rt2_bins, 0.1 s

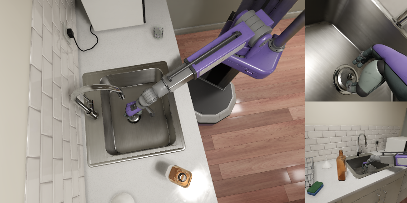R 649 -346 801, 1 1 -100, 75 -66 0, 46, tips 15 17 122, 23 78 123, 6 79 123, -8 32 78, -18 32 70. Camera 835 -99 1911, -27 -17 -95, -50 86 -1

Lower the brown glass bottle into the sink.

0 130 138 144 131 122 123 113 128 128 128 128 128 128 128 128 128 128 128 128 128 128 128
